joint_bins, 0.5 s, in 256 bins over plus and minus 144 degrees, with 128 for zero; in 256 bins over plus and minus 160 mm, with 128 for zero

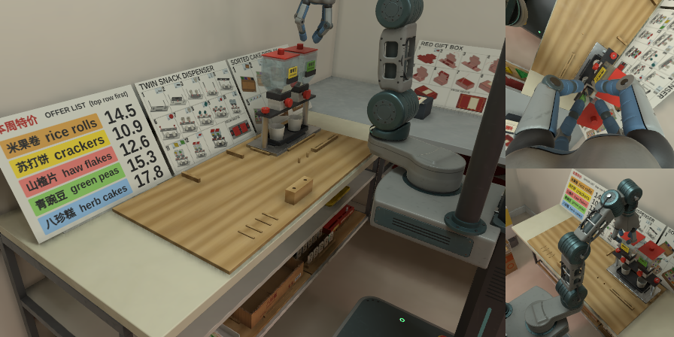R joints 17 -13 -1 65 9 110 -2, 519 -71 395, 12 4 -99, 97 -19 11, 35, tips 0 -27 158, 27 0 157, 0 27 157, -27 0 157. Torso joints 581. Base. Camera -143 1101 607, 53 -71 -45, -80 -61 2

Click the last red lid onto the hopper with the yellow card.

130 128 115 141 126 131 128 56 128 128 128 128 128 128 128 128 128 128 128 128 128 128 128 128
